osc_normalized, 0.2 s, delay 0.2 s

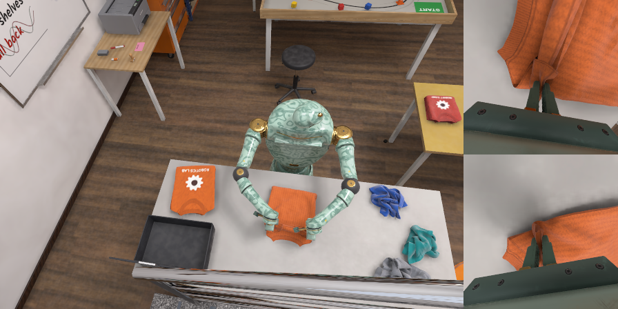R 585 -107 39, -16 0 -99, -99 1 16, 8. L 600 118 41, -18 1 -98, -98 -1 18, 7. Base. Camera 1176 -75 1766, -51 -17 -85, -18 98 -9

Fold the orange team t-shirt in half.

[0.011, 0.035, -0.022, -0.001, -0.039, 0.000, 0.63, 0.011, 0.008, -0.028, -0.001, -0.041, 0.000, 0.63, 0.000, 0.000, 0.000]
